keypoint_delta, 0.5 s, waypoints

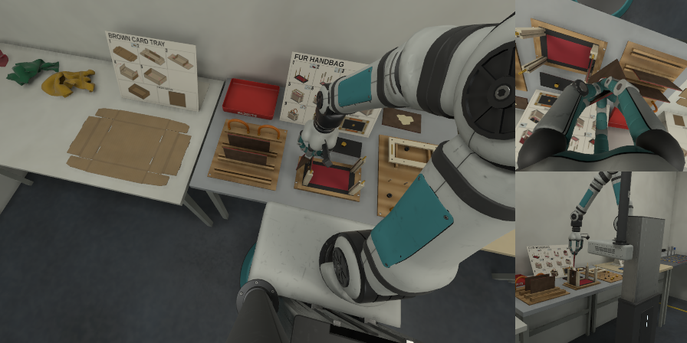R 178 677 362, 0 100 0, -63 0 77, 7, tips 0 -7 145, 11 -4 149, 8 11 146, -7 12 146, -12 -4 147. Base. Camera 938, 0 92 39, 100 0 0

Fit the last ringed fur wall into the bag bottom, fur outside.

R690477489507499512503500483t502515491i482505489m490483488r510484489l521507486
